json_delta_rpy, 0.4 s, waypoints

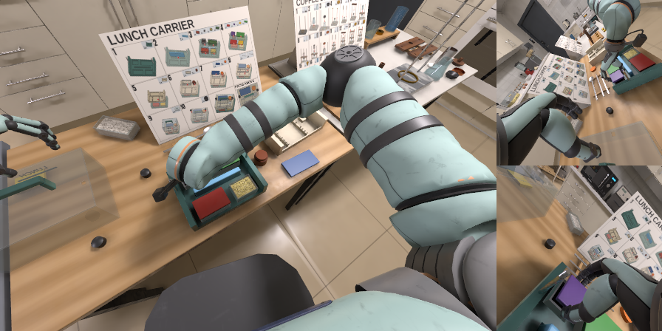R 445 43 58, -1 1 -100, 97 25 -1, 43, tips 11 11 105, 18 65 105, 3 66 105. L 450 277 213, 0 0 -100, -67 75 0, 57, tips 13 -4 105, 18 -74 105, 4 -74 105. Base. Camera 181 -21 508, 47 -19 -86, -28 -96 6

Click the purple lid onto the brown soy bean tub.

{"right": {"position": {"x": -0.2, "y": -0.4, "z": -10.5}, "rotation": {"roll": 0.3, "pitch": -0.1, "yaw": 0.0}, "grip": 0.35, "thumb": {"thumb_x": 1.2, "thumb_y": 20.6, "thumb_z": -3.1}, "index": {"index_x": -0.7, "index_y": -12.4, "index_z": -2.1}, "middle": {"middle_x": 0.2, "middle_y": -7.6, "middle_z": -1.7}}, "left": {"position": {"x": 0.0, "y": -0.1, "z": 0.0}, "thumb": {"thumb_x": -0.1, "thumb_y": -0.3, "thumb_z": 0.0}, "index": {"index_x": 0.0, "index_y": 0.2, "index_z": 0.0}, "middle": {"middle_x": 0.0, "middle_y": -0.2, "middle_z": 0.0}}, "base": {"forward": 0.1, "left": 0.1, "turn_left": 0.0}}
